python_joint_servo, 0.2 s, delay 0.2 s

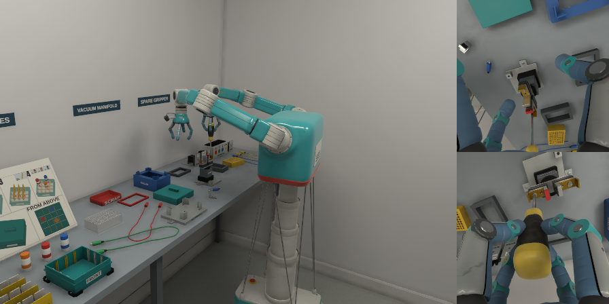R joints 103 28 -68 74 -77 101 -131, 469 -28 1145, -2 -1 -100, 93 36 -2, 26, tips 0 -19 122, 20 0 122, 0 20 122, -19 0 122. L joints 112 40 -98 65 -60 86 64, 554 156 1128, 0 1 -100, 94 35 0, 64, tips 0 39 123, 96 0 109, 0 -39 123, -96 0 109. Torso joints 478. Base. Camera -329 1670 1549, 36 -89 -27, -92 -39 4
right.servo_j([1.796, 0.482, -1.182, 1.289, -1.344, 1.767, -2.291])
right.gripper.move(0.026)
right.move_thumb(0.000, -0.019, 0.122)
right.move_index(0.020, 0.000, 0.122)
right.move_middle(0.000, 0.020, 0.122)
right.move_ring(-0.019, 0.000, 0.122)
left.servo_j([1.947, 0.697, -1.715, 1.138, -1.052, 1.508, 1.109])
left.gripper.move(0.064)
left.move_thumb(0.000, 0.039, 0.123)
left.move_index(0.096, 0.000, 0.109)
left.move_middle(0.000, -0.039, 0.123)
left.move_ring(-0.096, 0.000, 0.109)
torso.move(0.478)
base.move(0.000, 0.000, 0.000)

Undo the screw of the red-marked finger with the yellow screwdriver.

right.servo_j([1.826, 0.510, -1.230, 1.303, -1.293, 1.710, -1.338])
right.gripper.move(0.011)
right.move_thumb(0.000, 0.011, 0.101)
right.move_index(-0.020, 0.000, 0.090)
right.move_middle(0.001, -0.020, 0.088)
right.move_ring(0.019, 0.000, 0.093)
left.servo_j([1.947, 0.697, -1.715, 1.139, -1.052, 1.507, 1.110])
left.move_index(0.095, 0.000, 0.110)
left.move_middle(0.000, -0.039, 0.124)
